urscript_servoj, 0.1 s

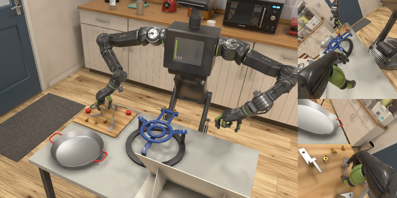R joints 35 76 -65 125 27 -83 108, 372 -395 57, 0 0 -100, 62 -78 -1, 25, tips 15 19 124, 15 73 125, 6 44 69, -10 40 61, -21 40 55. L joints 64 72 -68 100 117 -74 -68, 396 298 166, -4 -1 -100, -2 100 -1, 66, tips 15 -6 124, 23 -87 125, 6 -87 125, -10 -40 66, -22 -39 60. Torso joints 416. Base. Camera 1446 280 967, -78 -29 -56, -37 93 3
servoj([0.6110, 1.3319, -1.1331, 2.1739, 0.4720, -1.4495, 1.8927]) # right
rq_move(189) # right
set_thumb([0.015, 0.019, 0.124]) # right
set_index([0.015, 0.073, 0.125]) # right
set_middle([0.006, 0.044, 0.069]) # right
set_ring([-0.010, 0.040, 0.061]) # right
set_little([-0.021, 0.040, 0.055]) # right
servoj([1.1149, 1.2632, -1.1920, 1.7435, 2.0464, -1.2936, -1.1818]) # left
rq_move(79) # left
set_thumb([0.015, -0.006, 0.124]) # left
set_index([0.023, -0.087, 0.125]) # left
set_middle([0.006, -0.087, 0.125]) # left
set_ring([-0.010, -0.040, 0.066]) # left
set_little([-0.022, -0.039, 0.060]) # left
set_torso([0.416])
set_base([0.000, 0.000, 0.0000])

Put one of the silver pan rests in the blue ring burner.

servoj([0.6123, 1.3322, -1.1322, 2.1745, 0.4736, -1.4504, 1.8914]) # right
rq_move(229) # right
set_thumb([0.016, 0.034, 0.122]) # right
set_index([0.016, 0.059, 0.122]) # right
set_middle([0.006, 0.044, 0.067]) # right
set_ring([-0.010, 0.040, 0.059]) # right
set_little([-0.021, 0.040, 0.054]) # right
set_index([0.024, -0.088, 0.126]) # left
set_middle([0.006, -0.088, 0.125]) # left
set_ring([-0.010, -0.040, 0.065]) # left
set_little([-0.021, -0.039, 0.059]) # left
set_base([0.000, 0.000, 0.0001])
